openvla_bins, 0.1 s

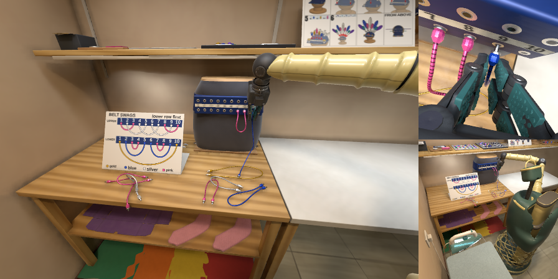R 209 -120 695, 4 59 80, 99 5 -9, 12. Head -9 28. Camera 1290, 0 -88 -47

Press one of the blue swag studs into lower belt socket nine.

128 128 128 128 128 128 21 128 128
